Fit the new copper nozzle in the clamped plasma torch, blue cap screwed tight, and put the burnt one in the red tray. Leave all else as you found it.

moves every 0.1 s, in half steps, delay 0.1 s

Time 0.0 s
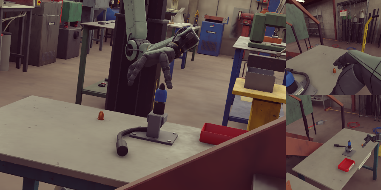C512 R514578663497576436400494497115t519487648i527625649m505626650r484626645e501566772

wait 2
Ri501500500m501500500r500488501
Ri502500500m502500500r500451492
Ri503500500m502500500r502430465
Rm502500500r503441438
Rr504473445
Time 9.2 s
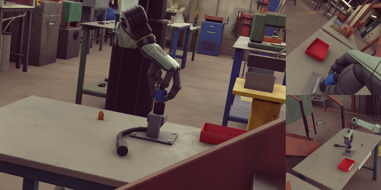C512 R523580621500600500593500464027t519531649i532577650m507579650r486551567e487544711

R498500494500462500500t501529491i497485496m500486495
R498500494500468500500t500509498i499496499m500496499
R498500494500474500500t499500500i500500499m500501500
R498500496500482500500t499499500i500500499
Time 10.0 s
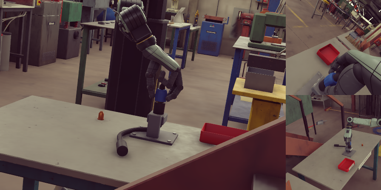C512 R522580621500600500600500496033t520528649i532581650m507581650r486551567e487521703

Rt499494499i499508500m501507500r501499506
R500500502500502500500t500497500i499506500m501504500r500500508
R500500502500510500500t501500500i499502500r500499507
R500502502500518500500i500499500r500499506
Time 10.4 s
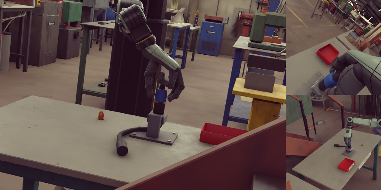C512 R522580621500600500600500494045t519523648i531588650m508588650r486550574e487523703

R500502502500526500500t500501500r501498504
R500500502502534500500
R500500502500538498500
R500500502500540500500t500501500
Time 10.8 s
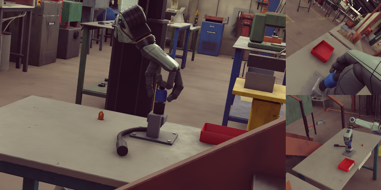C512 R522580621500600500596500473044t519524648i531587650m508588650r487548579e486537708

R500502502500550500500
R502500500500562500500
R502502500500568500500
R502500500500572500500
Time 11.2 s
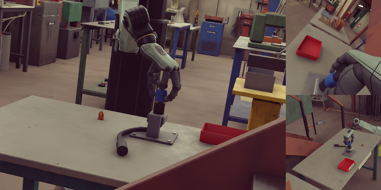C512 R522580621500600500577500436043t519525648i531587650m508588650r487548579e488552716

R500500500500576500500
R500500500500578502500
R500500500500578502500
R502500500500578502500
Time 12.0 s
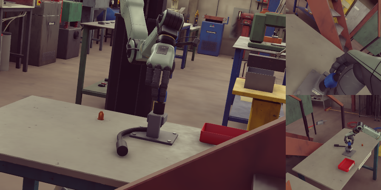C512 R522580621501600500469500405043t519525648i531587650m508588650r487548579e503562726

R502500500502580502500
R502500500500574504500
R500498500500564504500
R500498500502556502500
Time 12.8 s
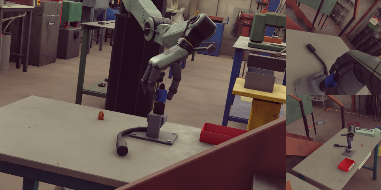C512 R522580621500600500405500469036t520528648i531583650m508584650r487548579e517536714

R500498500500524500500t500498500i500495500m500495500
R498498500500514500500t501509498i499495499m500495498r500500499
R498500500500498500500t503525493i498489497m500489496r500500497
R500500502500482500500t504538486i497483494m499484492r500500496
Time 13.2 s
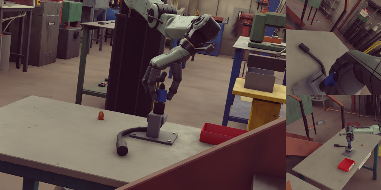C512 R522580621500600500402500482030t519530648i531579650m508580650r487548579e519523710

R500498502500472500500t504536487m499484493
R498498500500466500500i498482495m499483494r500500496
R498498500500464500500t503533489i498483495m500484494
R498498502500460500500t502530490i498485495m500486495r500500497
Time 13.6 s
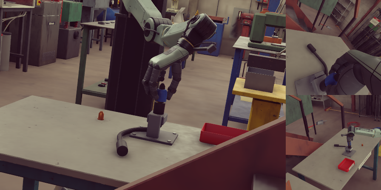C512 R523580621500600500408500461027t520532648i531579650m507579649r487548574e517536715

R498498500500452500500t501526492i498488496m500489496r500501497
R498498500500446500500t501522494i499490497m500491497r500501497
R498498500500438500500t500519495i499491497m500492497r500501497
R498500500500428500500t500517496i499491498
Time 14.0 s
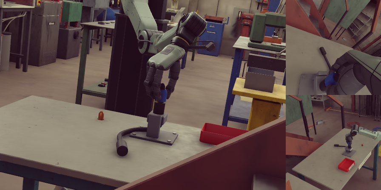C512 R523580621500600500429500430028t520532648i531579650m507580650r487549570e513550720

R498500500498422500500t500516496i499492498m500493497r499501498
R498498500498420498500t500518495i499491498m500492497r499502499
R498500500500418498500t500520495
R498500500500418498500t500521494i498490497m500491496r500501499
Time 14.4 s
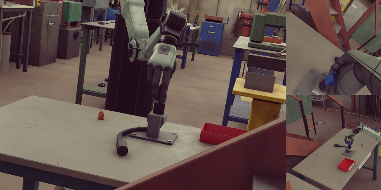C512 R522580621500600500480500402028t520532648i531579650m507580650r486551568e504561725

R498500498500420498500i498489497m500490496r500501499
R498498498500420498500
R498498498500420498500t500522494
R498498498502420498500
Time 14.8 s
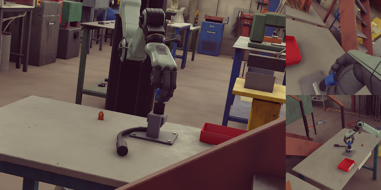C512 R522580621499600500540500408028t520532648i531579650m507580649r486552567e495562724

R498498498502420498500
R500498498500424498500
R500498498500430498500
R500498498502440498500
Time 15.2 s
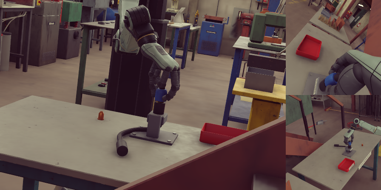C512 R522580621499600499584500446028t519532648i531579650m508580649r486552567e488552716

R500498498502452498500
R500498498500458498500
R500498498500460500500t499515496i499493498m500494498
R500498498502468500500t500504499i500498499m500498499
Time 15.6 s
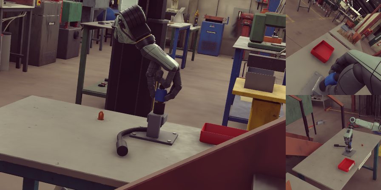C512 R522580621500600499598500480028t519532648i531579650m508580649r486552567e486538708

R500498498502474500500t500499500i500501500m500501500
R500498500500480500500
Rt499499500m500501500
Ri500501500m500501500
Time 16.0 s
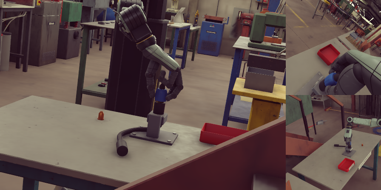C512 R522580621500600500600500498032t520530649i531581650m508581650r486552567e487522703

Rt499497500i500503500m500504500
R500500500t499494500i500507500m500506500r500498504
Rt499495500i500505500r500499506
Rt500498500r500499506
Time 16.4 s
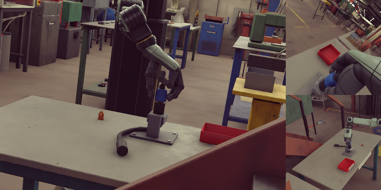C512 R522580621500600500600500498041t519526649i531586650m508586650r486551569e487521702

R500500500500504500500r500499507
R500500500500512500500m501500500
R500500500500520500500r500498505
R500500500500526500500
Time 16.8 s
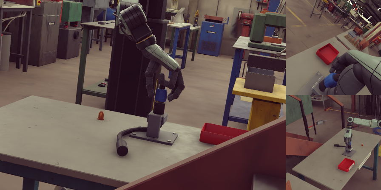C512 R522580621500600500600500492043t520525649i531587650m508587650r486549577e487525704

R500500502500534498500
R500500502500538498500
R500502502500540500500
R500500500500548500500
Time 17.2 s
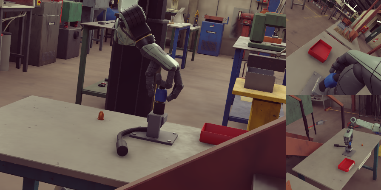C512 R522579621500600500594500466043t520525649i531587650m509587650r486548579e486541709

R500502500500560500500
R500500500500568500500
R502500502500572500500
R502500500500576502500
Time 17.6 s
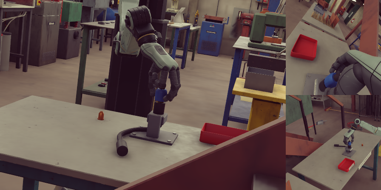C512 R522580621500600500568500427043t520525649i531587650m509587650r486548579e489554718

R502500500500578502500
R500500500500578502500
R500502500500580502500
R502500500500580502500
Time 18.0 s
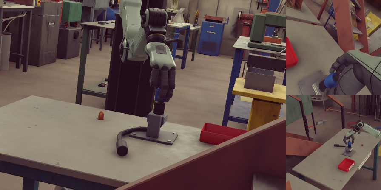C512 R522580621500600500515500401043t520525649i531587650m509587650r486548579e496562724

R502500500500580502500
R502500500500580502500
R500502500500580502500
R500500500502580502500
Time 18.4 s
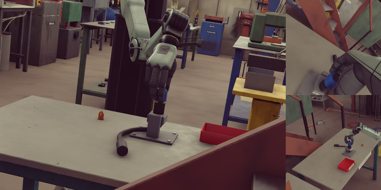C512 R522580621501600500456500410043t520525649i531587650m509587650r486548579e505560725

R502500500502576502500
R502498500500564502500
R502498500502556502500
R500500500502550502500t500503500i500497500m500497500
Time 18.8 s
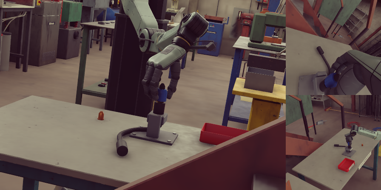C512 R522580621501600499416500445043t520525649i531587650m509587650r486548579e514548719

R500498500500542502500t500505500i500495500m500495500
R500500500500536500500i500495500
R500498500500532500500t500504500i500495500m500495500
R500498500500524500500t500499500i500495500m500495500
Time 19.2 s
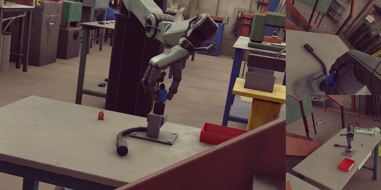C512 R522580621500600500403500475034t519529649i531582650m509583650r486548579e518532713

R500498500502512500500t501503500i499498500m500499500
R500500500502496500500t502519496i498492498m499493497r500501498
R500500502500482500500t504533489i498486495m499486494r500500496
R500500502500472500500t504535487i498483494m499484493
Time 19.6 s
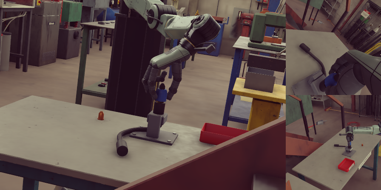C512 R522580621500600500402500479030t520531649i531580650m508581649r486549578e519523710

R498498500500466500500t503533488i498482494m499484494r500500497
R498498500500464500500t501531489r500500497
R498498500498458500500i497483495r500501497
R498498500498450500500t501528491i497484496m500486495r500501497
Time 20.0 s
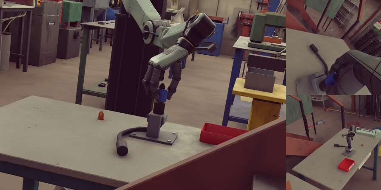C512 R523580621500600501411500454028t521532648i531579650m507580649r486549574e517539716

R498498500500444500500t500525493i498487497m500488496r500501497
R498498500500436500500t500523493m500489496r500501497
R498500500500428498500t499521494i499488496m500490496r500501497
R498500500500424498500t499519495i499490497m500491497r500501497
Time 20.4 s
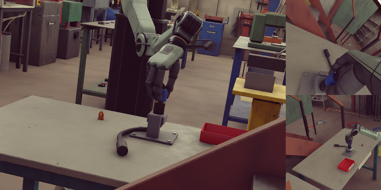C512 R523580621500600500440500420029t520532648i531579650m507580650r486550570e511554722

R498498500500420500500t499518495m500492497r500501498
R498498500500418500500t499519495r500501499
R498500500500418498500t499520495m500491497
R498500500500418498500t499522494i498489497m500490497
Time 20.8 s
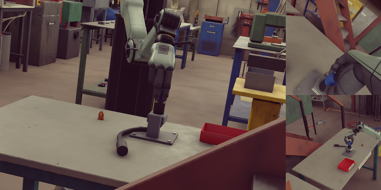C512 R523580621499600500497500400029t520531649i532579650m507580650r486551567e502562725

R498498498500420498500
R498498498502420498500
R498500498502420498500
R498500498502422498500
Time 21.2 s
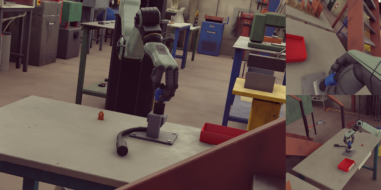C512 R522580621499600500555501416029t520531649i531579650m508580650r486551567e493560722

R498498498502426498500t499520494i498490497
R498498498502430498500
R498498498500440498500
R500498498500452498500t499522494
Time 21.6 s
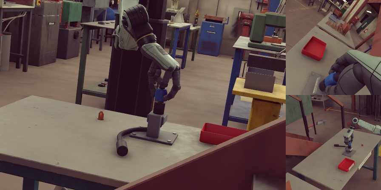C512 R522580621499600500590501457029t520531648i531579650m508580650r486551567e488548713

R500498498502458498500t499523493i498489497m500490496
R500498498502460500500t499515496i499493498m500494497
R500498498502468500500t500504500i500498500m500498500
R500498498500474500500t500499500i500501500m500501500
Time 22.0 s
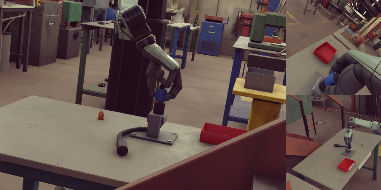C512 R522580621499600500599500487029t520531648i531579650m508580649r486551567e487533706

R500498500500482500500
Rt499500500i500501500m500501500
Rt499499500m500501500
Rt499497500i500503500m500504500
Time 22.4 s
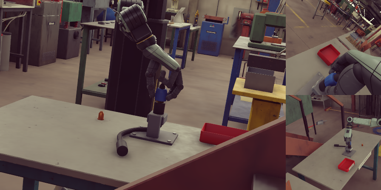C512 R522580621500600500600500498033t520529649i531581650m508581650r486551567e487521703

Rt499495500i500506500m500506500r500498504
Rt500496500r500499506
Rt500499500r500499506
R500500498500508500500r500499507
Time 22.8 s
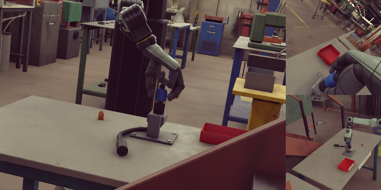C512 R522579621500600500600500498043t519524649i531587650m508587650r486550572e487521703

R500500500500518500500i499500500r500499506
R498502502500526500500r500499505
R498500502500532498500
R500500500500538498500
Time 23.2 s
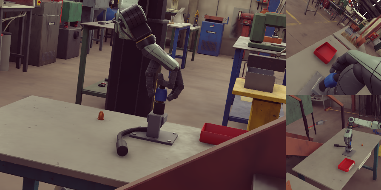C512 R522579621500600500598500483043t519525649i530587650m508587650r486549579e487532706

R500502500500540500500
R500502502500544500500
R502500500500556500500
R502500500500566500500
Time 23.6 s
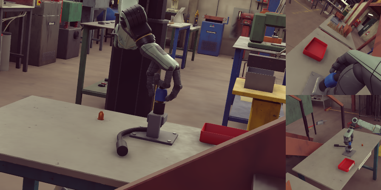C512 R522580621500600500587500451043t519525649i530587650m508587650r486549580e487546712

R502500502500572500500
R500500502500576502500
R500500500500576502500
R500500498500578500500
